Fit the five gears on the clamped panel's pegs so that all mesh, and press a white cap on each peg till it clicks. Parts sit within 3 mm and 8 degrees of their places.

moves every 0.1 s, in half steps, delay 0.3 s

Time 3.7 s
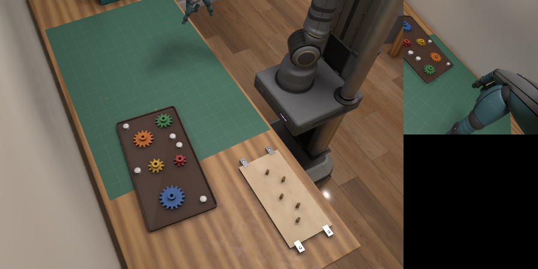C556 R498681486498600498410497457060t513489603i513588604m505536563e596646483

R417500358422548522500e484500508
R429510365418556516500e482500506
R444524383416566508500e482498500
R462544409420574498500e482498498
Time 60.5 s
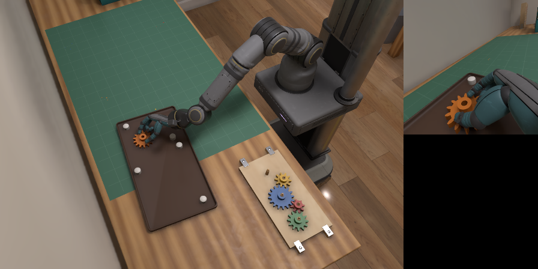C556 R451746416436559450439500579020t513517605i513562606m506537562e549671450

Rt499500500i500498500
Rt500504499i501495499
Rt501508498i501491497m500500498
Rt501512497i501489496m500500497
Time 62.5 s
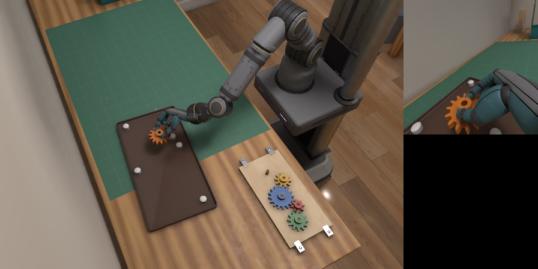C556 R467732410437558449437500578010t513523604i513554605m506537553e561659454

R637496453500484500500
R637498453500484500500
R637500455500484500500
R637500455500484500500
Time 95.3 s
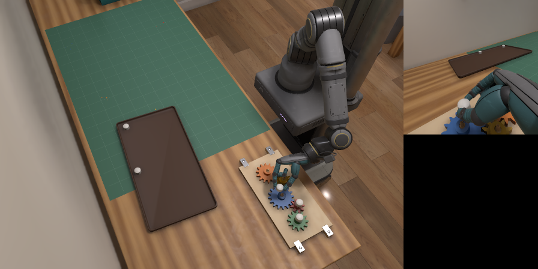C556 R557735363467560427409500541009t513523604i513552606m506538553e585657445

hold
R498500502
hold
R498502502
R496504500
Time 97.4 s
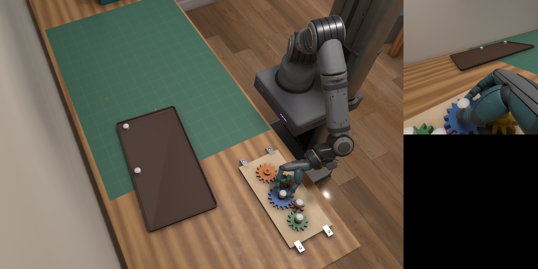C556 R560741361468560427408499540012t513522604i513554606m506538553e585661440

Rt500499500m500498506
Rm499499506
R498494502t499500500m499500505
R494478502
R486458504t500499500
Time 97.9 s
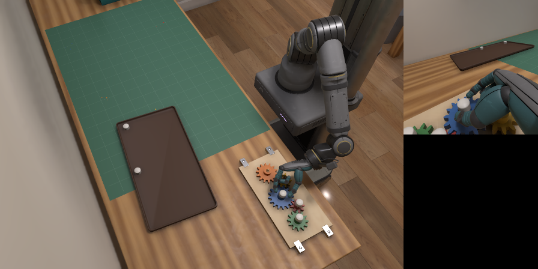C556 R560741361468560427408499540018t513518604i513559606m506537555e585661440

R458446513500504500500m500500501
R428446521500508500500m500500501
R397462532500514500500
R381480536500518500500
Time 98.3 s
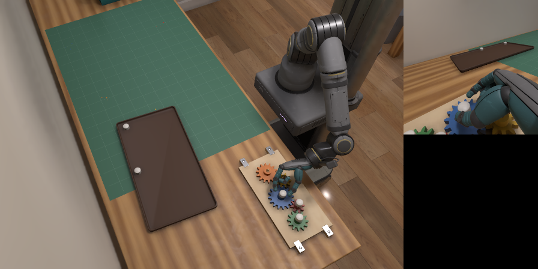C556 R560740361468560427408499540018t513518604i513561606m505537561e585660442

R371494541500522500500
R369498541498524500500
R367498543498524500500
R367498543498524500500
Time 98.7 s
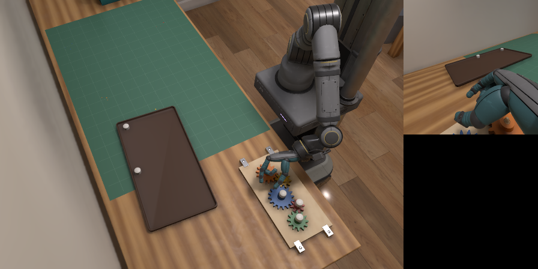C556 R546732365464560429411499545019t513517604i513561606m505537562e582656447

R369500541500524500500
R369500541500524502500
R369500541500524502500
R369498541498522502500
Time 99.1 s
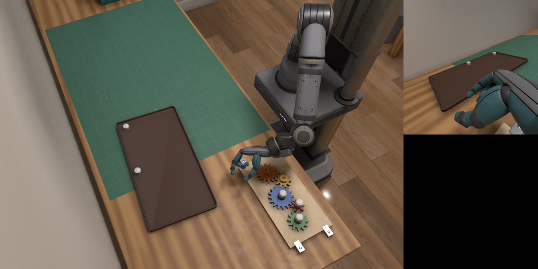C556 R525732371455560434417500556019t513517604i513561606m505537562e577656448

R367498543498522500500
R369500541498522500500
R369504541500522500500
R369510539500522500500
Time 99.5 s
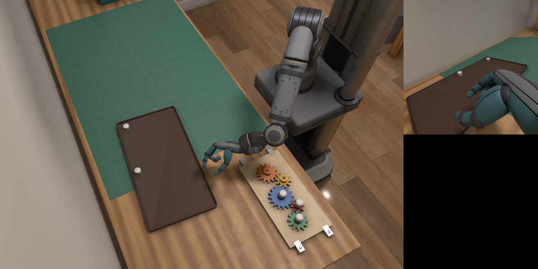C556 R504732377446559440426499567019t513517604i513561606m505537562e571659447

R369518535500518500500
R371530529498516500500
R376542522
R384550516498508502500
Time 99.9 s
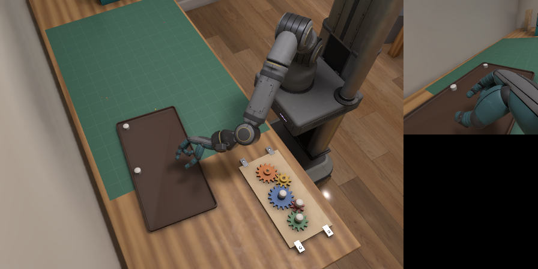C556 R483733384439559447434500575019t513517604i513561606m505537562e564663445

R406548512
R428542507
R458526505500500500500
hold
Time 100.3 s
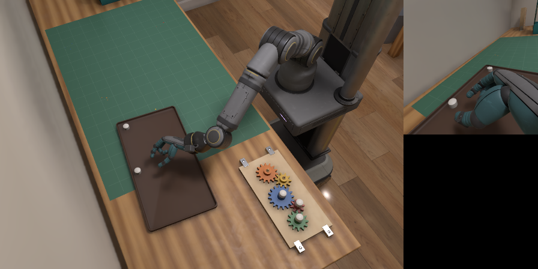C556 R463738387436559451440500580019t513517604i513561606m505537562e554674442

hold
hold
hold
R488506492
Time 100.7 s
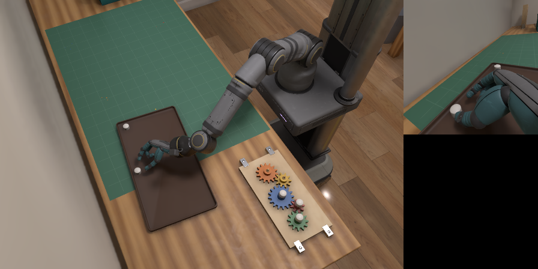C556 R453744388435559452441500581019t513517604i513561606m505537562e548681440

R478514484
R472524481
R474526483
R484522490500498502500
R492514496
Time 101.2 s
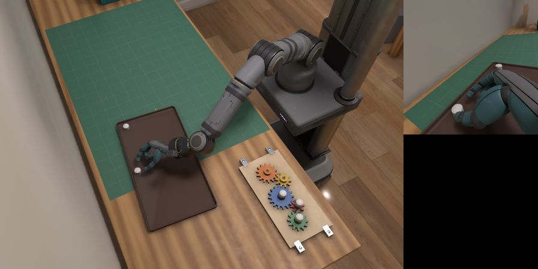C556 R452745387435559452441500580019t513517604i513561606m505537562e547683440

R498508500
hold
hold
Rt500503500i500495499
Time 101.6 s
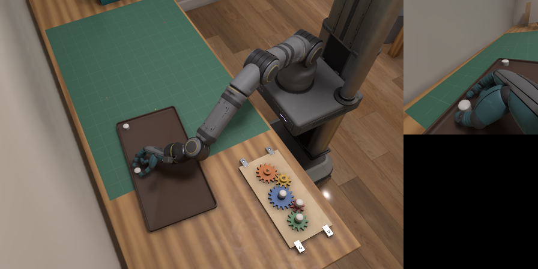C556 R449749385435559452440500580019t513517604i513561606m505537562e545690438

Rt500505500i500493499
Rt500505500
Rt500505500i500496500
Rt500504500i500497500
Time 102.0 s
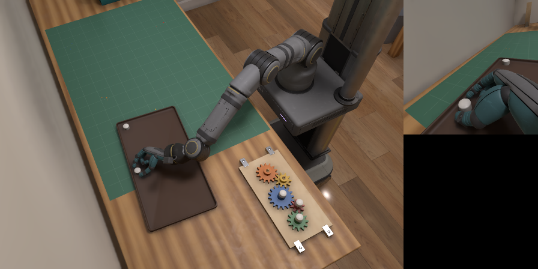C556 R449749385435558452440500580016t513519604i513558605m505537562e545690438

Rt500504500i500496500
Rt500501500i500499500
Rt500505498i500495498m500500499
Rt500508498i501493498m500500497
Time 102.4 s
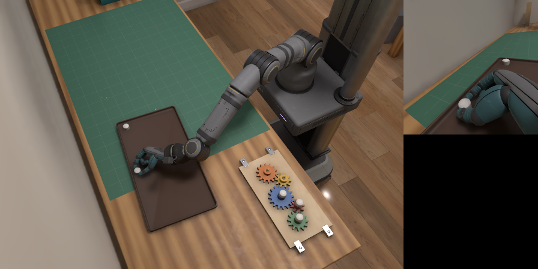C556 R449749385435558452440500580009t513524605i513554605m505537562e545690438

Ri501493498
Rt500508498i501492498m500500497
Rm500500497
hold
Rm500500497
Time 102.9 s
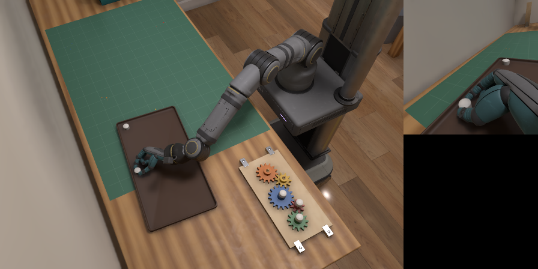C556 R449749385435558452440500580008t513525604i513553605m505537560e545690438

hold
R508490500
R522474500m500500498
R546450497
R570430495500498500500
R592420492500496500500m500501498
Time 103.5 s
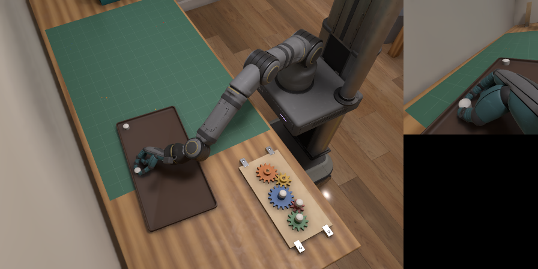C556 R449749385435558452440500580008t513525604i513553605m505537555e545690438

R608420490500492500500
R620432492500490498500
R630446491500486498500
R636464491500484498500e575428529
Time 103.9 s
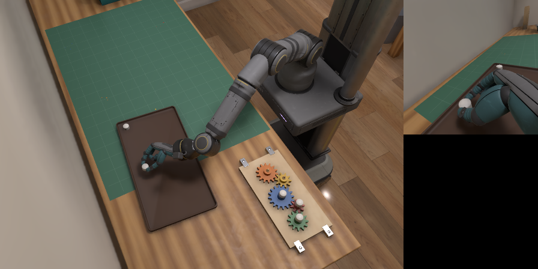C556 R458740384435558451439500579008t513525604i513553605m505537554e551679440

R640478489502480500500
R640490489502480500500
R640496489500478500500
R640498489500478500500
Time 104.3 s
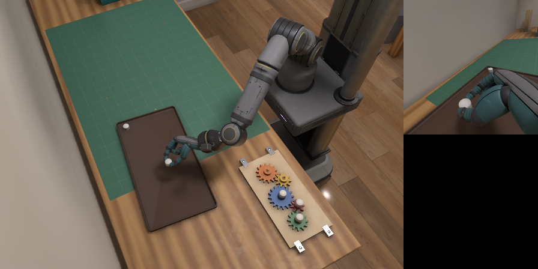C556 R478730382439558446434500575008t513525604i513553605m505538552e562665445

R642500489500478500500
R640500489500478500500
R640500489500478498500
R640500489500478498500
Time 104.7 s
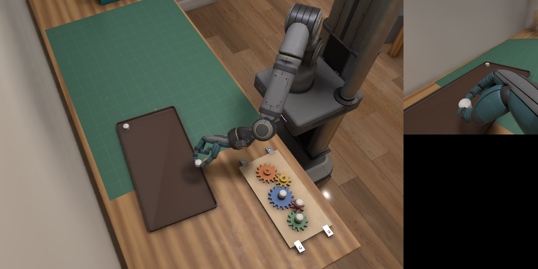C556 R501729380446558440425500567008t513525604i513553605m505538552e572657450

R640500489500478498500
R640502489500478500500
R638506487500478500500
R634516487502482500500
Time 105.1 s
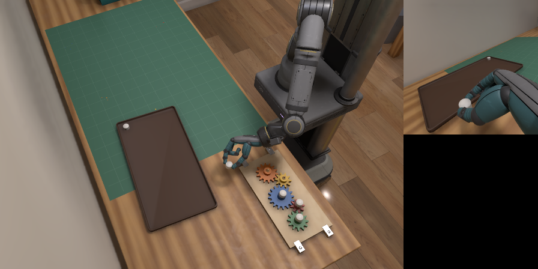C556 R524729378453558433418500557008t513525604i513553605m505538552e579653454

R628532490502486500500
R610544492
R586546494500494500500
R556538495
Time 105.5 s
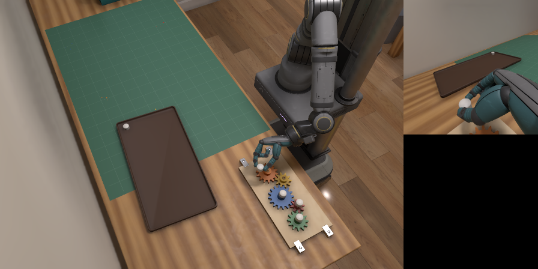C556 R546730376461558428412499547008t513525604i513553605m505538552e584651456

R530522497
hold
hold
hold
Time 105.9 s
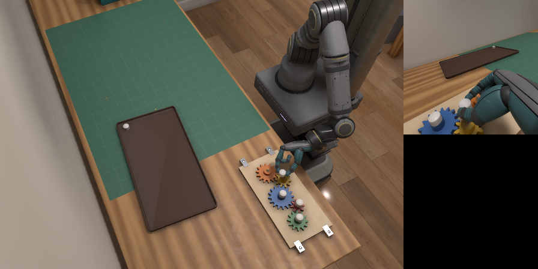C556 R562737375464558427410499543008t513525604i513553605m505538552e587654450

hold
hold
hold
R496498502
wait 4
R498502500
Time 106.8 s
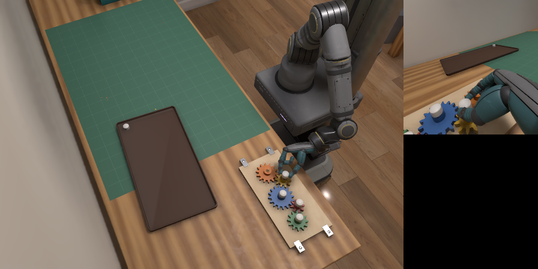C556 R564738375465558427410499543008t513525604i513553605m505538552e587655448

R498504500
R498508500
R498512500
R498514502
R498516502
R498512502
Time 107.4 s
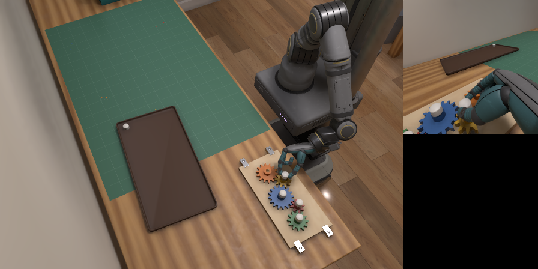C556 R564738374465558427410499543008t513525604i513553605m505538552e587655448

R498508502
hold
hold
Rt501507498i501494498
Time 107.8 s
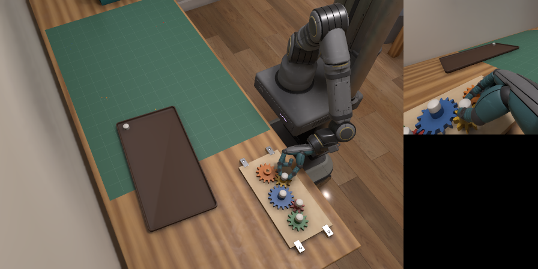C556 R564741374465558427410499543008t513525604i513553605m505538552e587656446

Rt500503499i500497499
Rt500499500i500501500
R498500500i500501500
Rt500498500i500502500
Rt500498500i500502500
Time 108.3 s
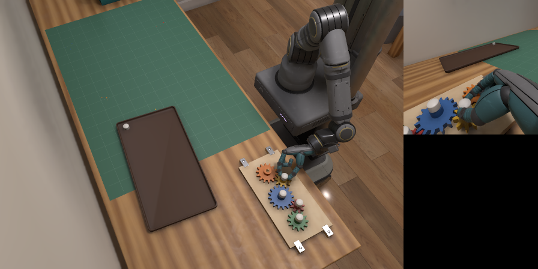C556 R564741375465558427410499543010t513523604i513554605m505538552e587656446

Rt500495500i500505500
Rt500497500m500499504
Ri500504500m500500505
Rt500499500m500500505
R498498502t500498500i500502500m500500505
R494480504m500500504
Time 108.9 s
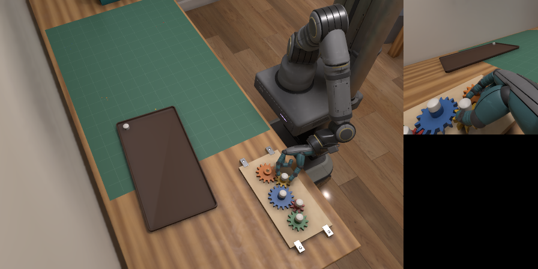C556 R564741374465558427410499543016t513519604i513559605m505537554e587657446

R486456508m500500502
R456444517500498500500m500500502
R420446526500496500500
R387462530502494500500
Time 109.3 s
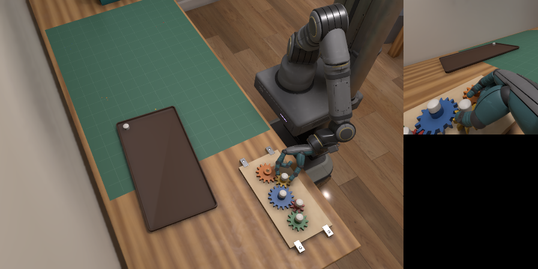C556 R563740374465559427410499543019t513518604i513561605m505537560e587656446

R367478535502494498500m500500501
R359490539504492498500
R357498545502492498500
R359500553504492498500
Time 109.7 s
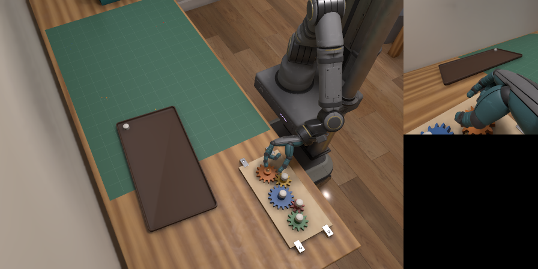C556 R551732378466559427409499541019t513518604i513561605m505537561e586651456

R361500559502492498500
R363498565504492500500
R365498571502492500500
R367500575502492500500
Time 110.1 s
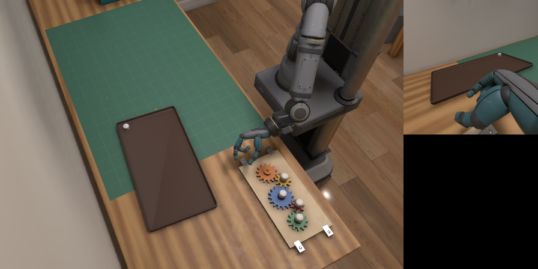C556 R529732384470560426407499537019t513517604i513561605m505537562e582649462

R369500577502492498500
R371500579504492498500
R372500581504492498500
R374500582504492500500
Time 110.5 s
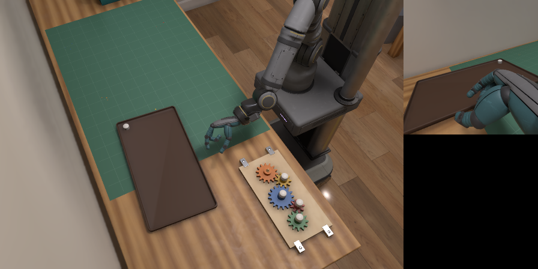C556 R508732395474561425405499532019t513517604i513561605m505537562e578649466

R374500582504492500500
R376500582504492500500
R376500582504492498500
R376500584504490498500
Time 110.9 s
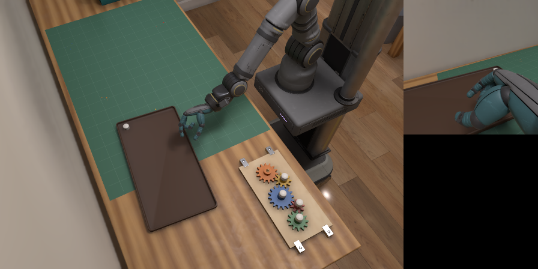C556 R487732407478563425404500528019t513517604i513561605m505537562e571650468

R374502584504490498500
R374508580504492500500
R371520575502492500500
R373534560502494500500
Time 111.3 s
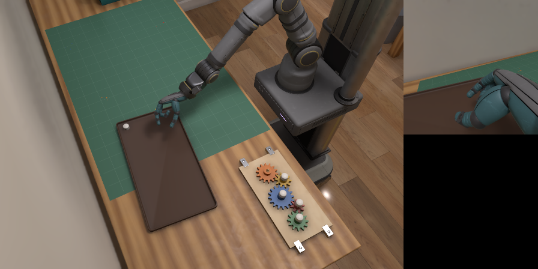C556 R468732420483565426403500523019t513517604i513561605m505537562e559654474

R375546552
R391544544
R415544532498502504500
R448534517
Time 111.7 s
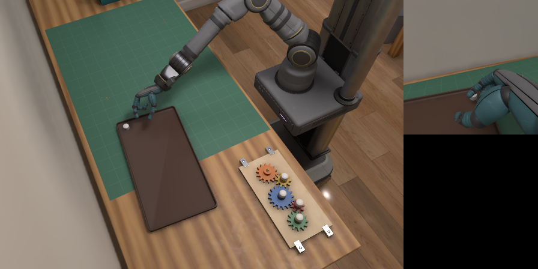C556 R448737429488567427402502518019t513517604i513561605m505537562e543667492

R474522505500500502500
hold
hold
hold
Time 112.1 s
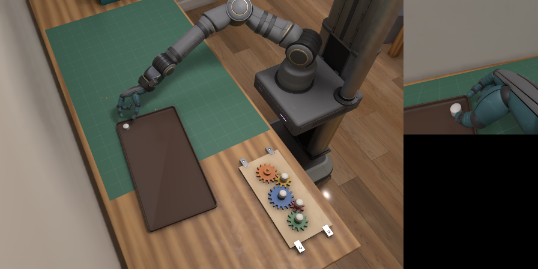C556 R435743435486566426402500519019t513517604i513561605m505537562e532690505

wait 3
R502500498
R504500498
hold
hold
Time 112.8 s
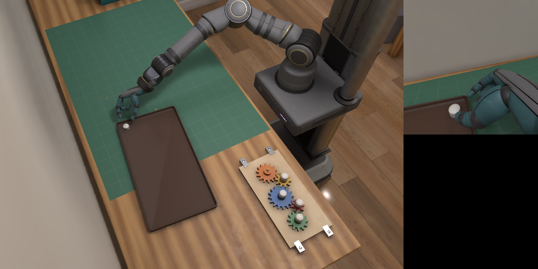C556 R434744434486566426402500519019t513517604i513561605m505537562e531692505

hold
R496506486
R493514474e490508478
R493524468e485508468
R493528472e487508470
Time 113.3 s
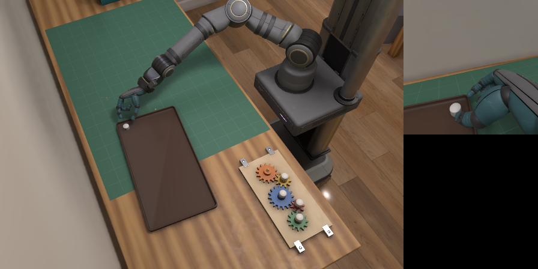C556 R435744434486566426402500519019t513517604i513561605m505537562e531691504

R496522482500502500500e492504478
R498516490e496502486
Re498502494
hold
